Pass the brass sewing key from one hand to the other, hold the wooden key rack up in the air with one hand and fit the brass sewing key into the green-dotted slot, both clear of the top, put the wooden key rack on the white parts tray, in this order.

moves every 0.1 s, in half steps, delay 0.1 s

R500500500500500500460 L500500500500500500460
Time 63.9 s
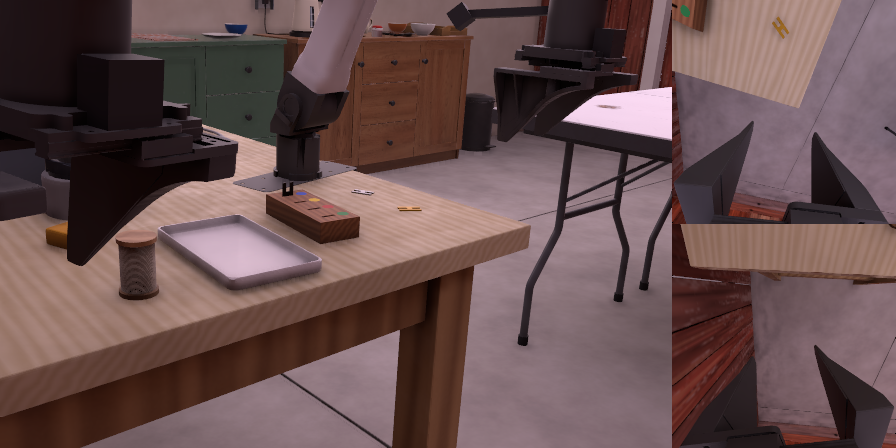C517 R459536338499600502564499577075 L553536452499600500564501577075

R502500509501500496460 L497502503500496500460
R505500524502502492460 L493504509500490500471
R511500549504506485477 L481510515498480499500
R520496576505508474500 L471512523499468498500
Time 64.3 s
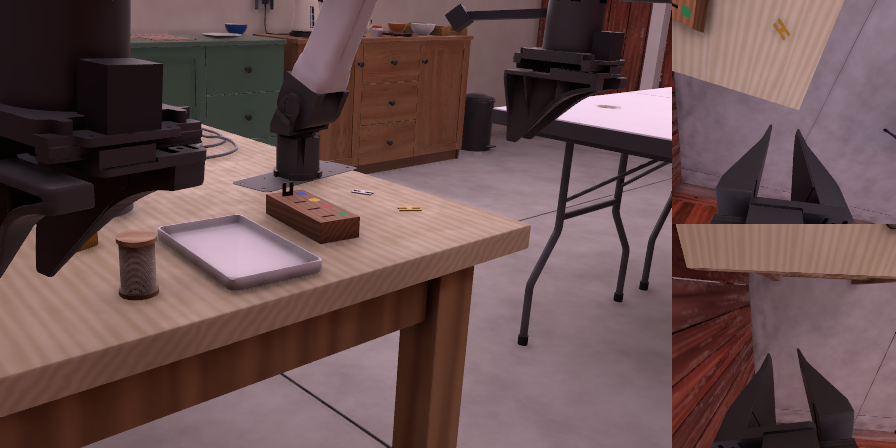C517 R460536340501600503565497576022 L553537452498600500562501579030

R529492596507510467500 L465514527497460497500
R532494607508510465500 L461516528497456497500
R531498611510512463500 L459520528497456497500
R530500613510512463500 L455522527498456499500
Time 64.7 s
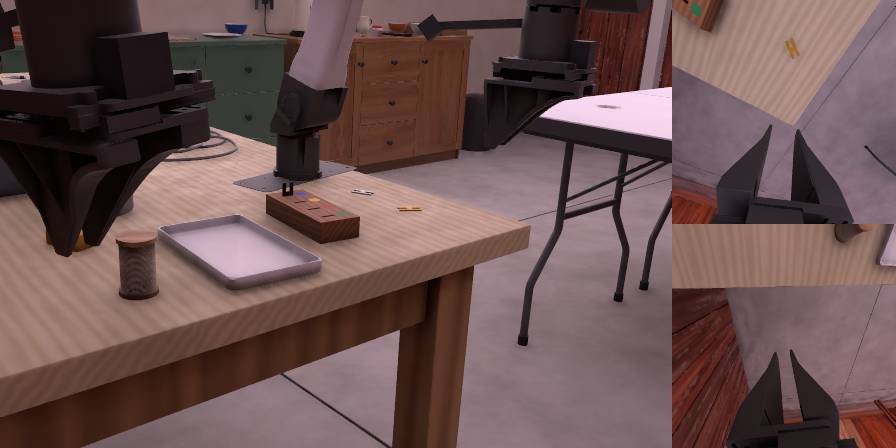C517 R464536355519598506567482572016 L547540456499600500543501590030

R531498611510512463500 L455522527498456499500
R531496609510510463500 L454522528498454499500
R531496609510510463500 L454522530496454499500
R529498608510512463500 L456522529496454499500
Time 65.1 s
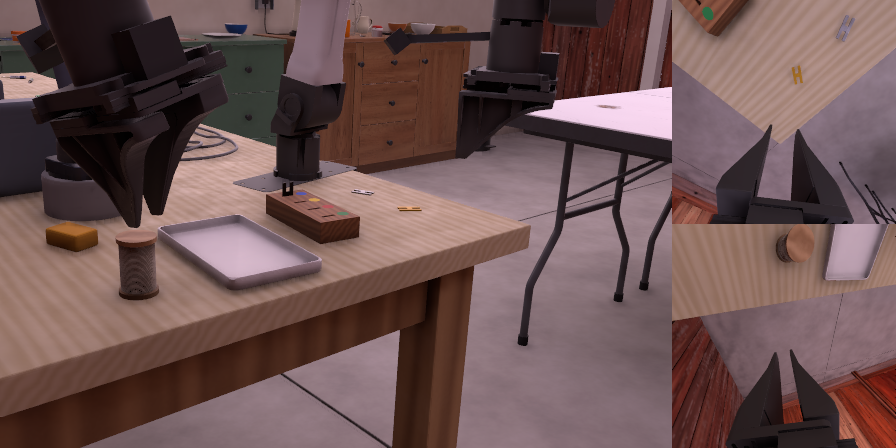C517 R470535374540591510566464566016 L539544461499600499519501598030

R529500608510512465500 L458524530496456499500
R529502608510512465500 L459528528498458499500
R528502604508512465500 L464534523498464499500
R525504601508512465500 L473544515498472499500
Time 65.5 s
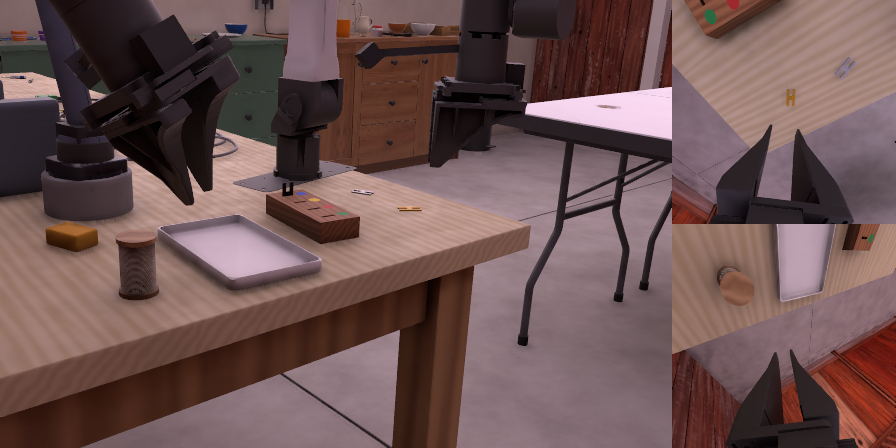C517 R476535392558581511561448559016 L532549466500600499495501600030

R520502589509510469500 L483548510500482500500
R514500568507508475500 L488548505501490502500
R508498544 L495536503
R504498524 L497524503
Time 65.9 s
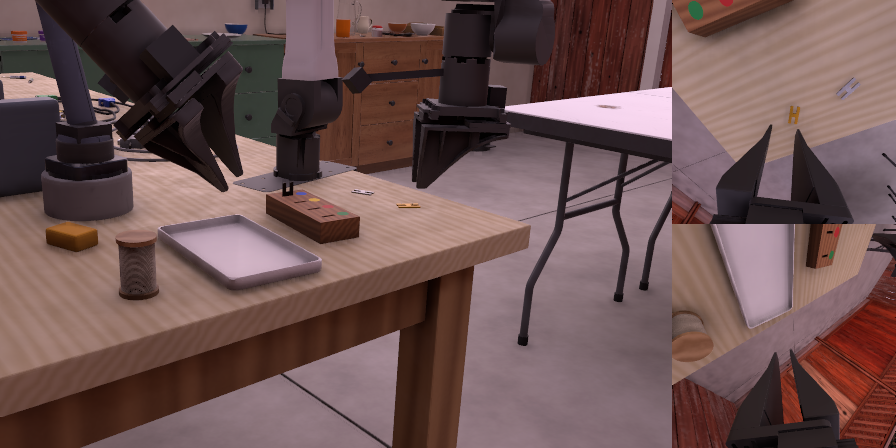C517 R479536406571570511555436553016 L529556468500600499485501599030

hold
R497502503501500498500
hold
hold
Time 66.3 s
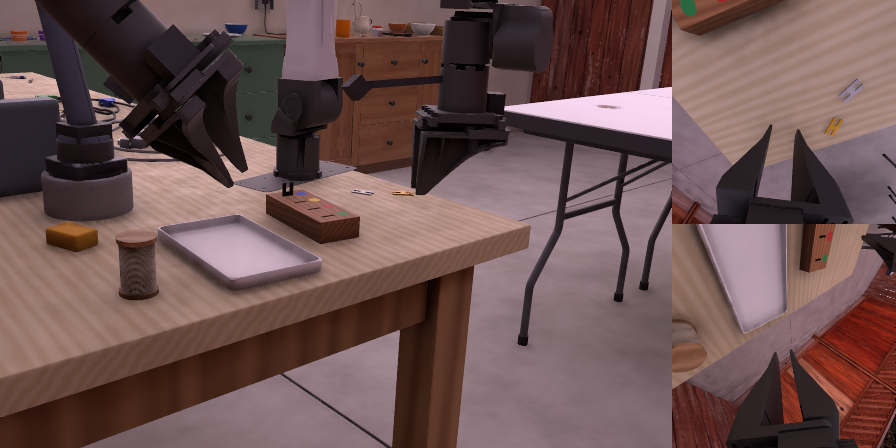C517 R480535407572568511554435553016 L529557468500600499485501599030

hold
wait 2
L499506512499502502500
L499504525500510500500
L497500547500520500500
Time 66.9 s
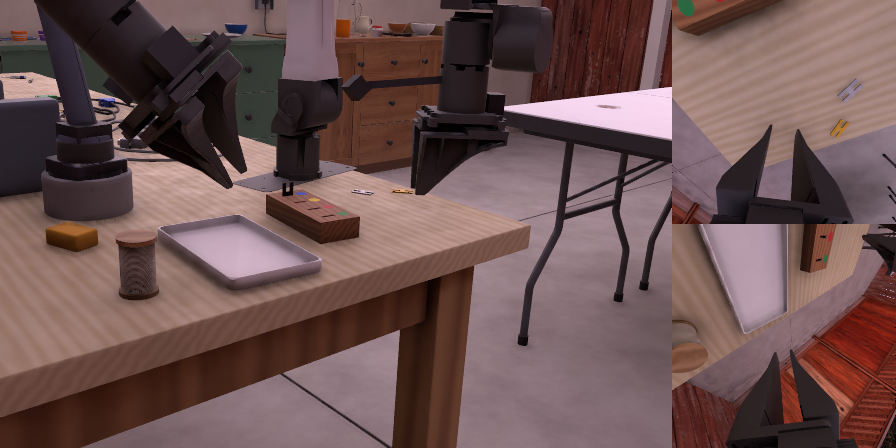C517 R480536407572568511554435553016 L529557468500600499486501599030

L496494563498528499500
L495494574498532499500
L494496577498534499500
L494500565498530499500
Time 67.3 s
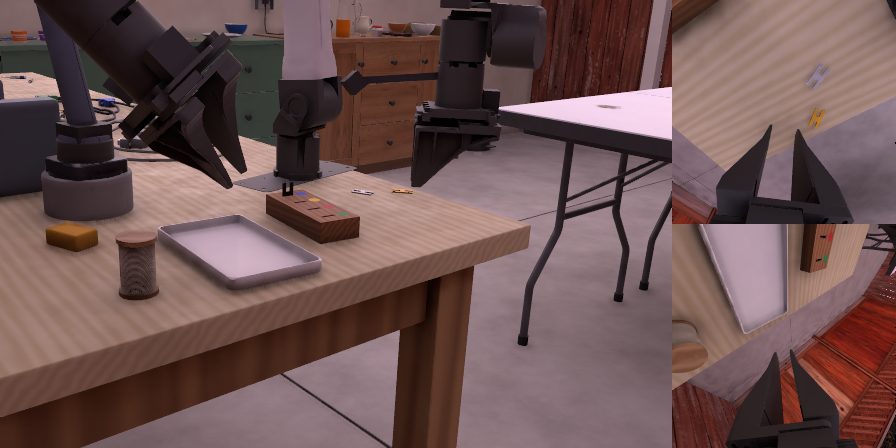C517 R480536407572568511554435553016 L529557479500600499502501600030

L494502548500522500500
L494502527499512502500
hold
hold
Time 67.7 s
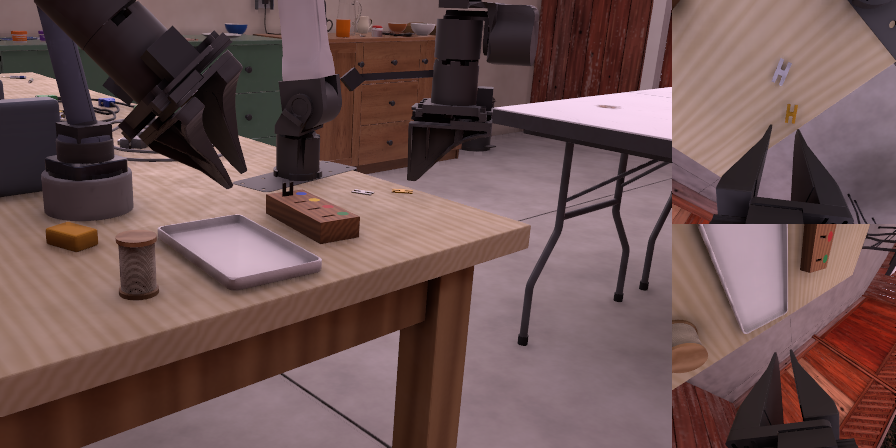C517 R480536407572568511554435553016 L529557486500600499514501599030

hold
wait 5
L496506505500496500496
L498512508503492497500
L495518509503488497500
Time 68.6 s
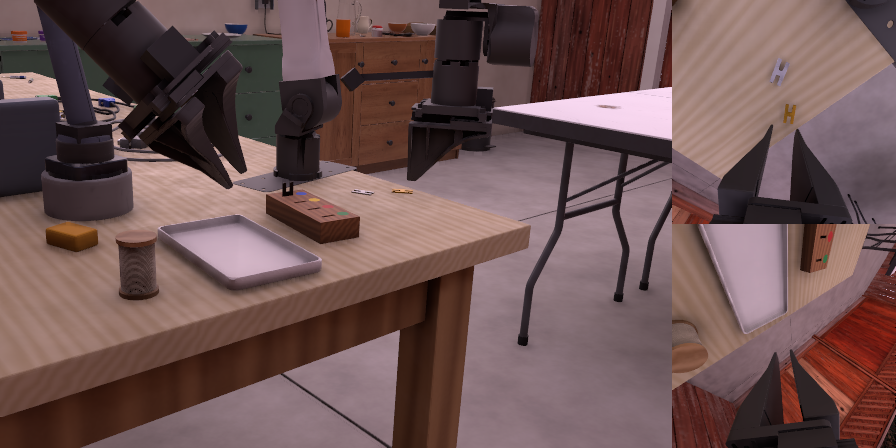C517 R480536407572568511554435553016 L529558487500600499513501599026

L495524511506484495500
L493530510504486499500
L493530510506490502500
L494526507
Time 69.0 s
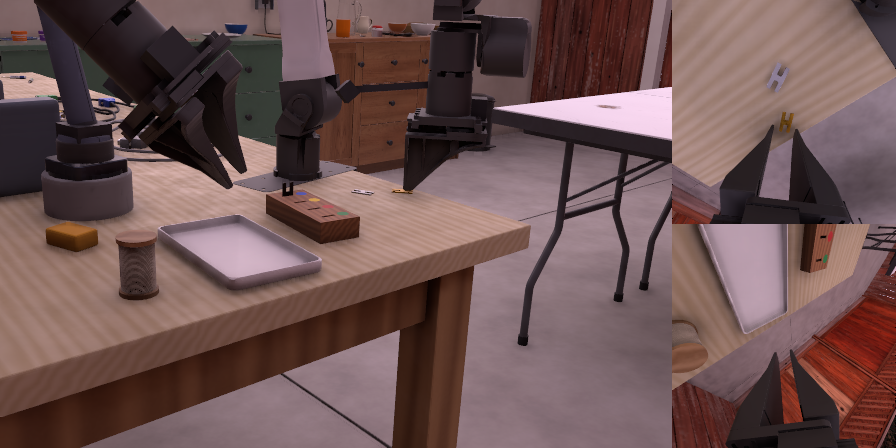C517 R480536407572568511554435553016 L528561488501600501506498600026

L496520505503496503500
hold
hold
L496514505501498502474
hold
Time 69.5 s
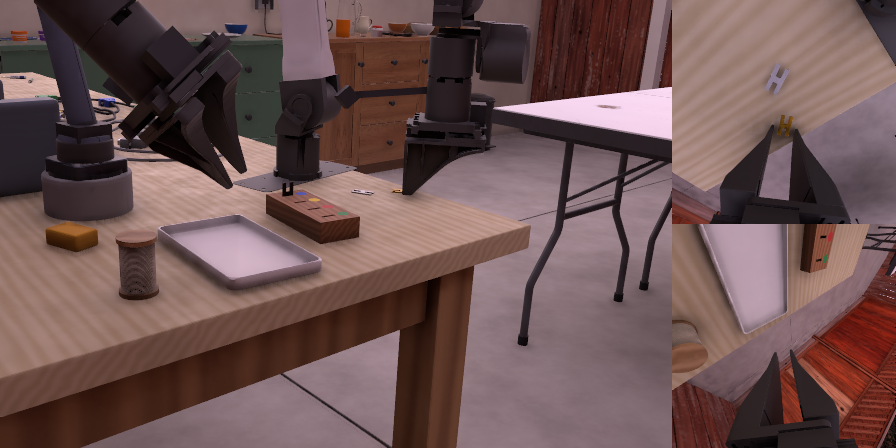C517 R480536407572568511554435553016 L528563488501600502506498600026

hold
hold
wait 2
R501498513500502494500 L499498502502498501500
R503496526501504490500 L498482499500496500500
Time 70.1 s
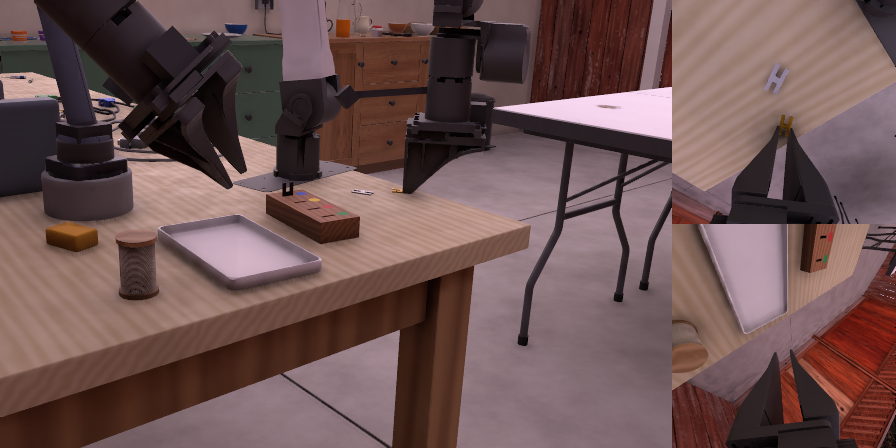C517 R480536407572568511554435553016 L528563488501600502506498600013

R507498550501506482500 L488462484495496503500
R512502568503506476500 L481442463486496504500
R514508581501508473500 L466434436475492507500
R515510585500508471500 L447436416467490513500
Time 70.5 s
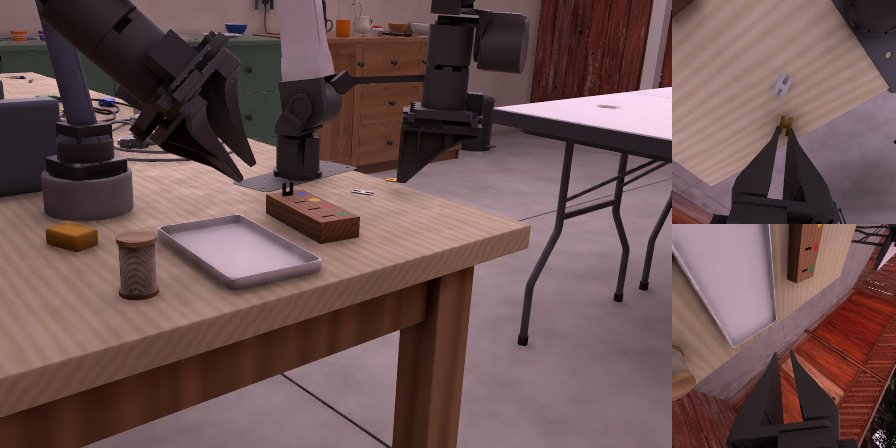C517 R481536416579561509549429551016 L525557486497600499503501600013

R514512587500510471500 L429446407463486521500
R514516587500510471500 L419452406464486525500
R512518589499508473500 L419454404464486525500
R512516589499508473500 L417458405462486524500
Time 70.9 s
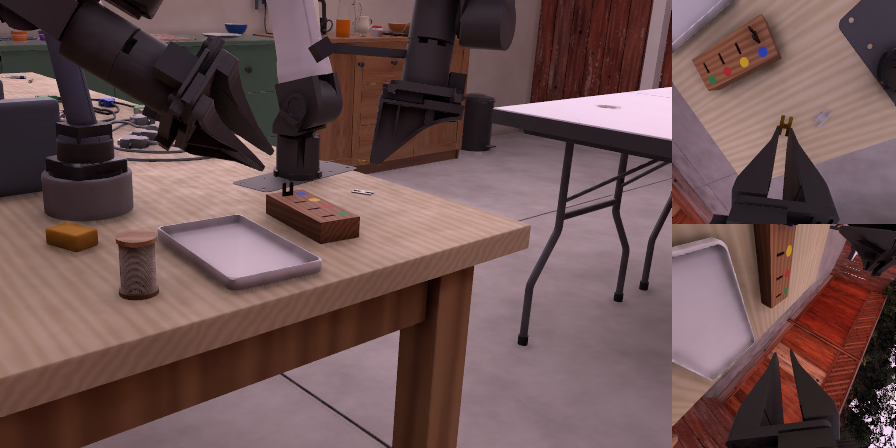C517 R484536431589546504538421549016 L513549470487597478494522597013

R515508592502508471500 L416460409463486527500
R516500590503508470500 L420462417466486525500
R514498575501506475500 L436466432473490521500
R511494557499504481500 L452474449479492515500
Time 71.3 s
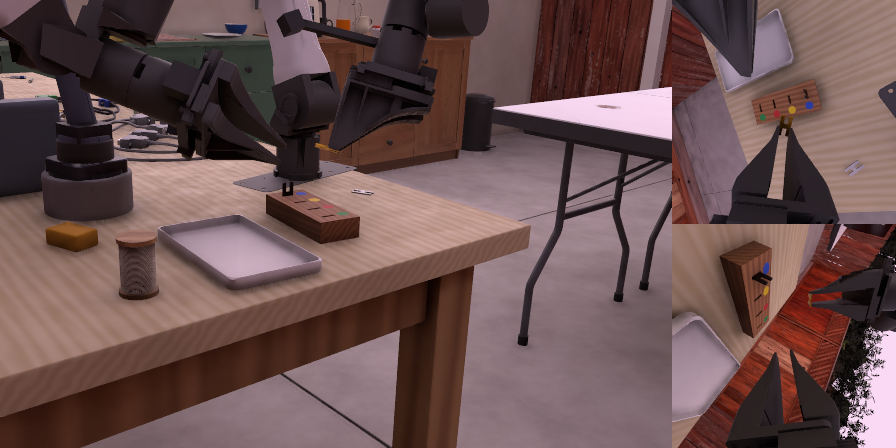C517 R487538445595531500527416547016 L500542455476587457482540590013

R508490536499502487500 L471484471
L485494487494498505500
L493498496497500503500
hold
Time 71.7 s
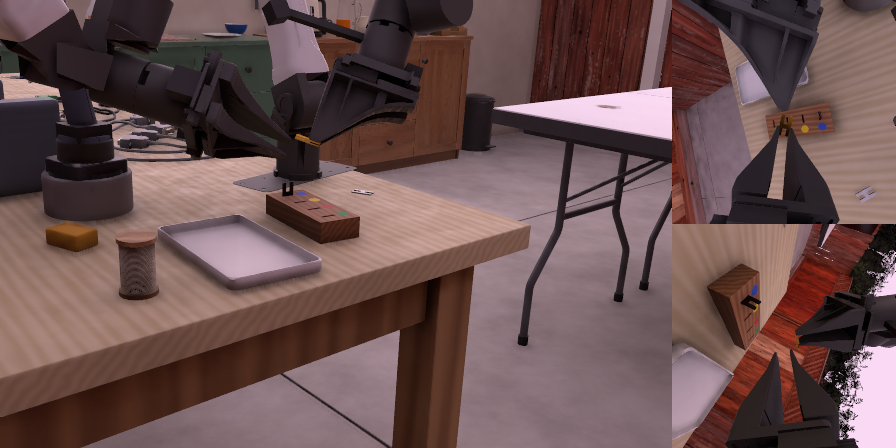C517 R488538450597525499523415547016 L496539451474583451478544587013

hold
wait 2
R509488505504500499496
R513480506510500501500
R517476513515498504500
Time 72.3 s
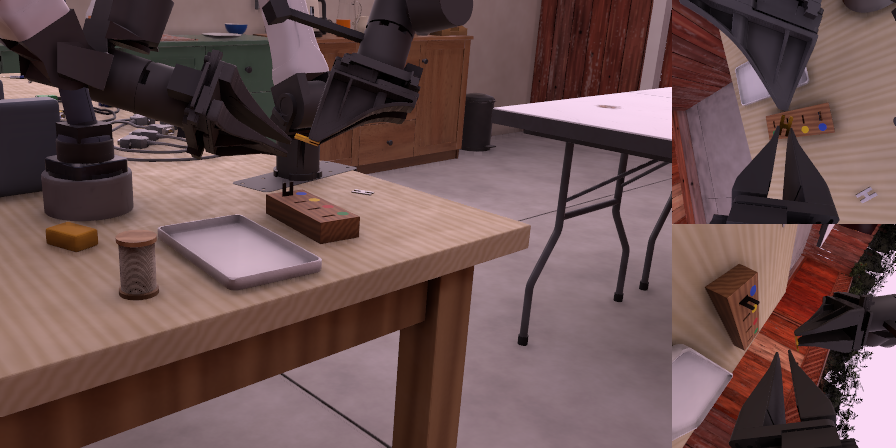C517 R488537450597525499522414546012 L496539450473583451478544587013

R520476518517496505500
R523484515515498506500
R525494514511498505500
R525492514508498500500
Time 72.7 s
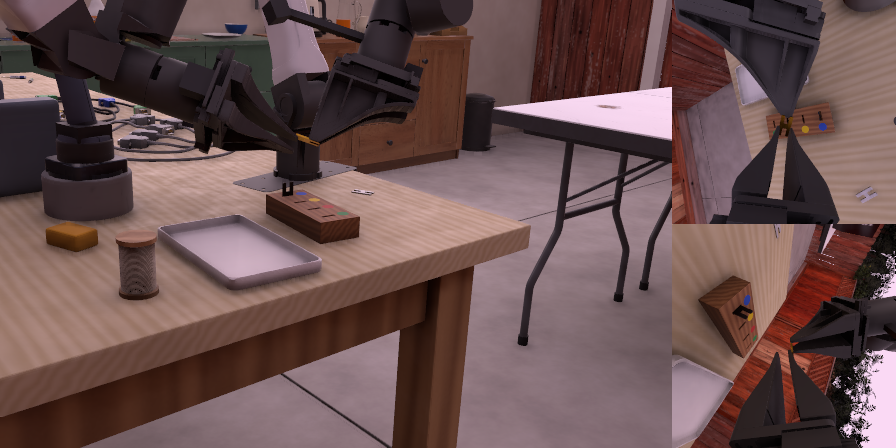C517 R490537452595530502526413542012 L496539450474583451478544587013

R525486514
R519482512506498495500
hold
L490498499
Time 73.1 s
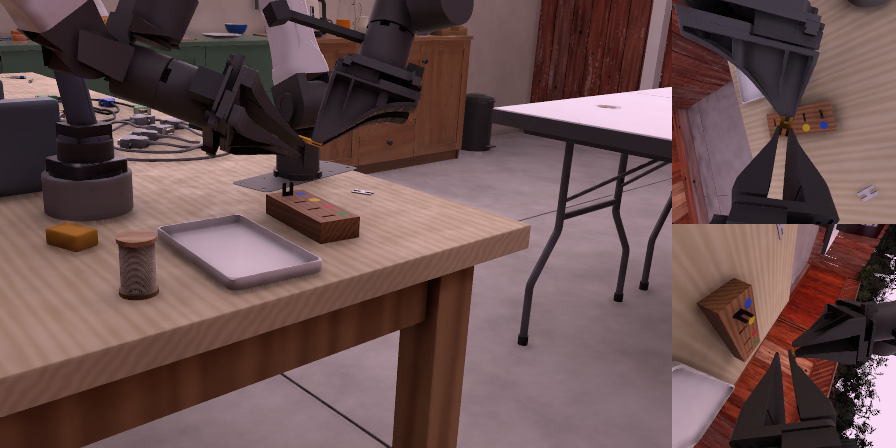C517 R492538452595531502528414542012 L497539450475583451479545587013

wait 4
R516480511
R518480509504498493500
R519476512507498491500
R519472514509498490500
R518472511509498490500
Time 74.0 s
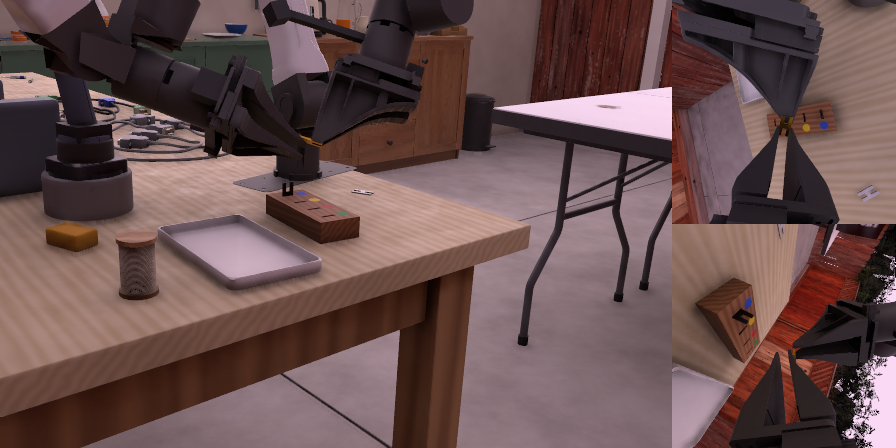C517 R492539452595531502527414543012 L497539450475583451479545587013

R516474511
R516476511
hold
hold
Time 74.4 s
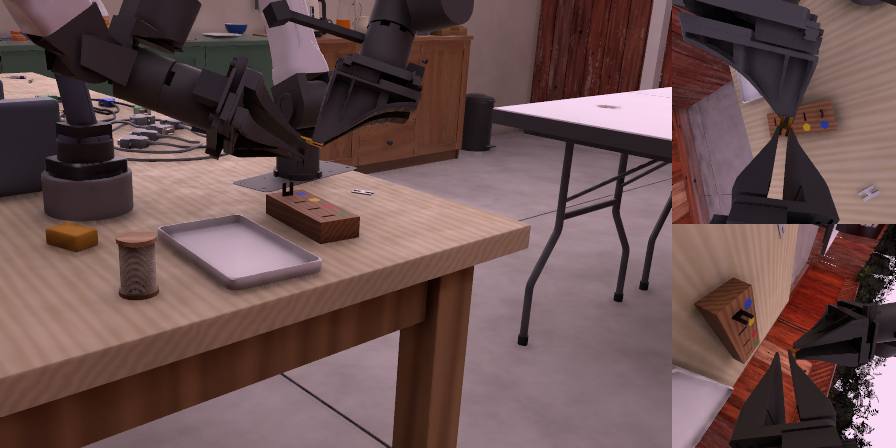C517 R493539452595531502527414543012 L497539450475583451479545587013

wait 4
R512472508
R511470505
R507470504
R506470502509498490500
R505468504
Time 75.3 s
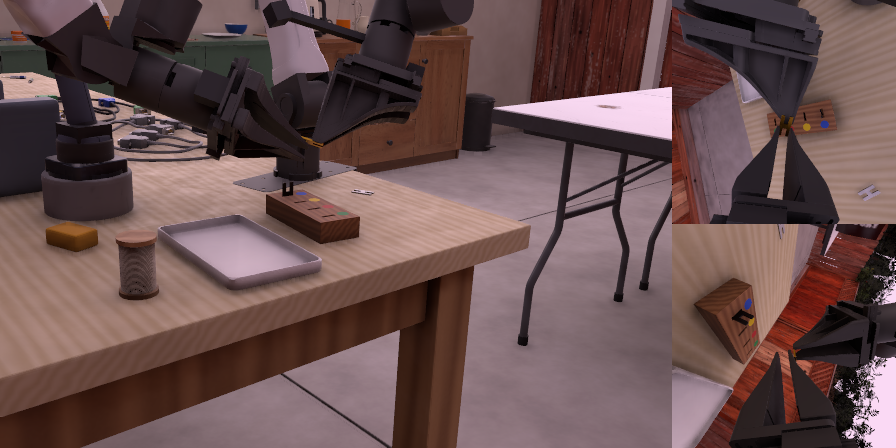C517 R493539452595531503527414543012 L497539450475583451479545587013

R507466504510498488500
R507466504
hold
hold
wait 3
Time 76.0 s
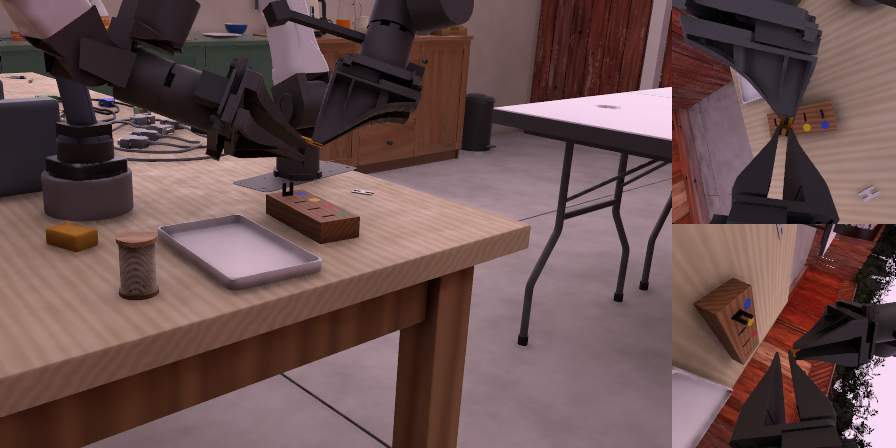C517 R493539452595530503526413543012 L497539450475583451479545587013

hold
R499480504506500493504
R489492501503500497500
R482492499502500499500
R475488499
R473486501
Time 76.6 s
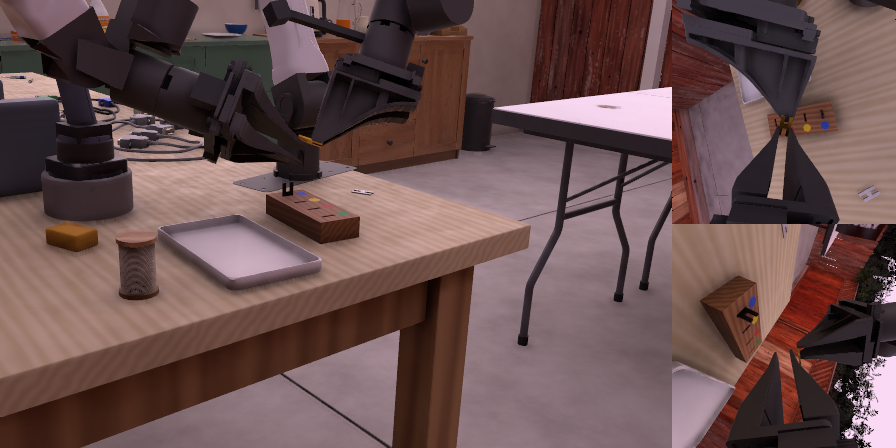C517 R492539452595530503526414543016 L497539450475583450479545587013

R473486501
R484472506506502495500
R495462511509502492500
R502464509509502492500
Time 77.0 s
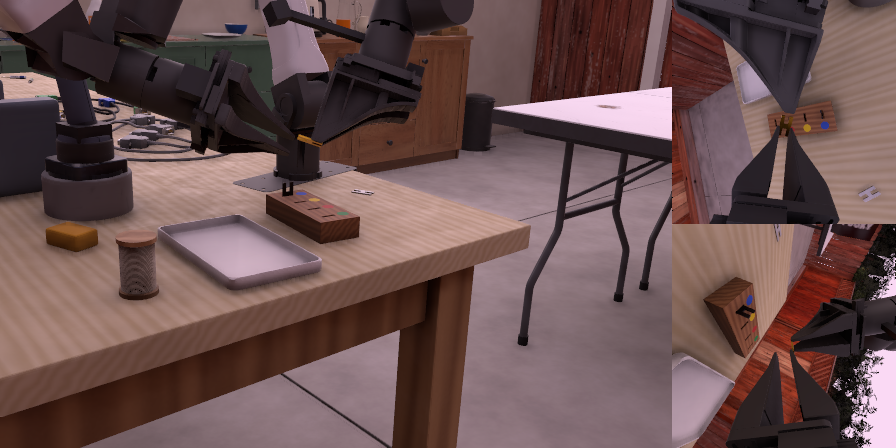C517 R488536453596529504524412541016 L497539450475583450479545587013

R506472508
R506474508
hold
R503478505
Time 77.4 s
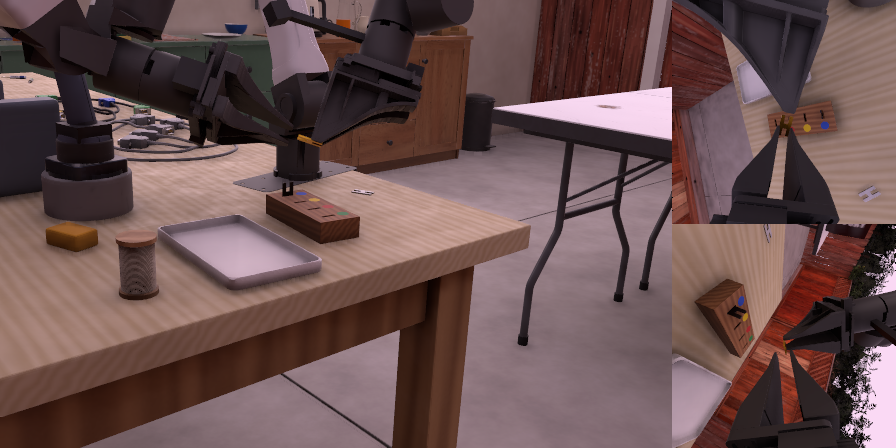C517 R488534453596527504523411540016 L497539450475583450479545587013

hold
hold
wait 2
R510494501501502498496
R519504499498502499500
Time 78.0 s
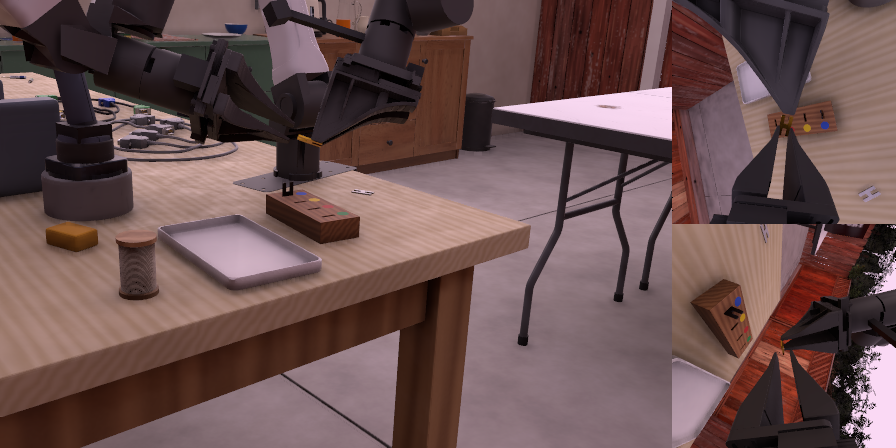C517 R488534453596527504523411540014 L497539450475583450479545587013

R527510499498502501500
R531514501
R530510498
R523506500
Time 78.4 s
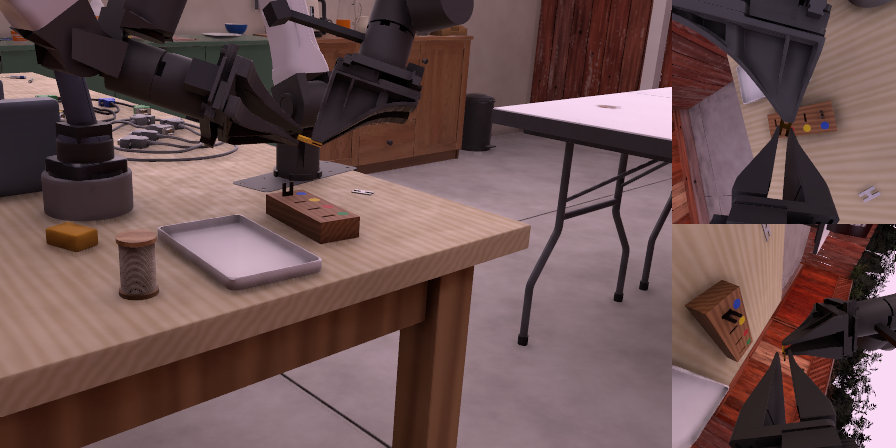C517 R492535453596528503524412540012 L497539450475583450479545587013

R516500502
hold
hold
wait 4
R508496502501500498488
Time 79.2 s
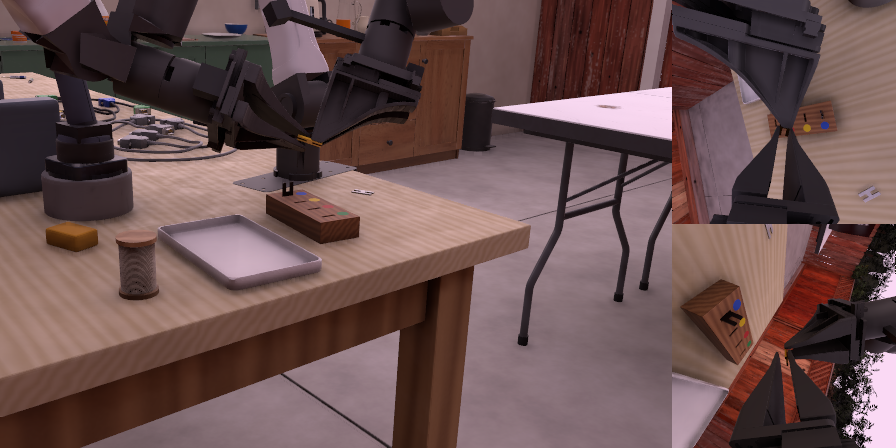C517 R493536453596528503524412541012 L497539450475583450479545587013

hold
hold
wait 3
L489500501500500506517
hold
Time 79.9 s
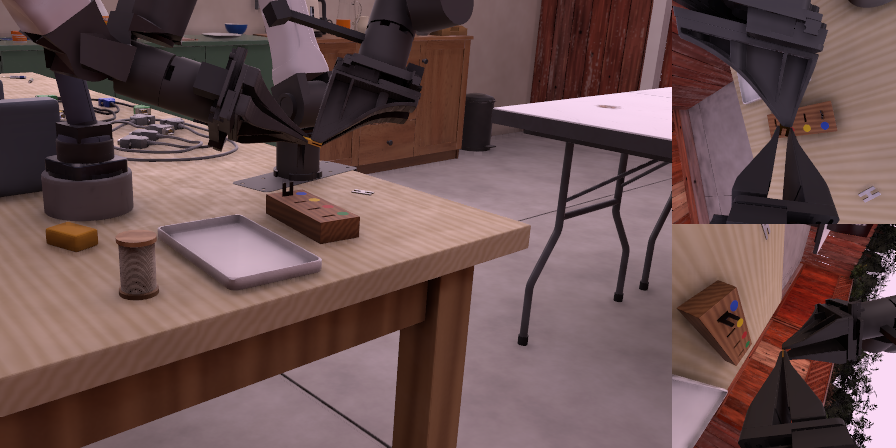C517 R493536453596527503524412540001 L497539450475583450479545587013

hold
L491500502
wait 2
R496500501498498501500 L503496503499500502538
R485498500496496501500 L515494506500500500500
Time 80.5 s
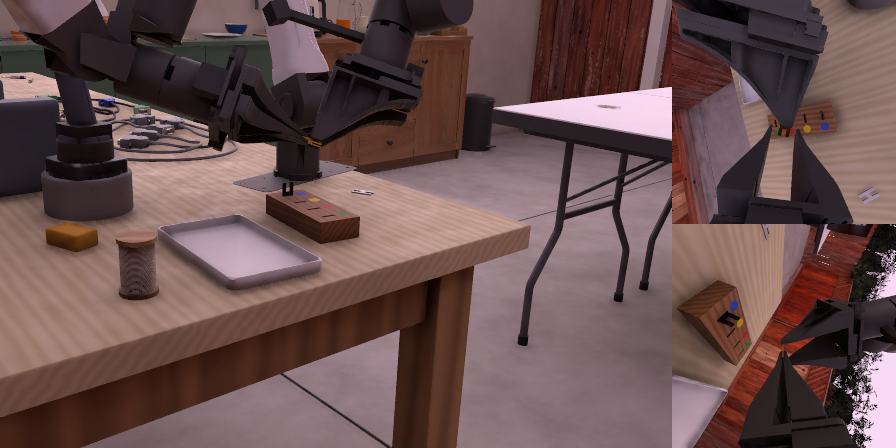C517 R493536453596527503524412540001 L497539450474583450478545586030

R477492491493492504500 L524492511501502498500
R474486482487486509500 L530490511500506492500
R477482479482478513500 L521494508499512483500
R487484473476474518500 L506500508498520477500
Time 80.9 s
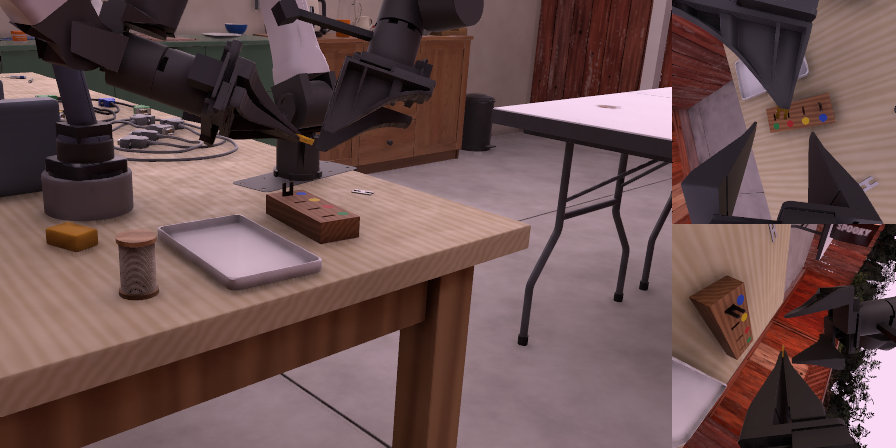C517 R490534452595530507524414546001 L500539452476584451481545587068

R492486469472472519500 L497506510500522471500
R495480474472470519500 L489508509499526466500
R497472474474468518500 L488510507498526464500
R497470474476470518500 L485516508500526465500
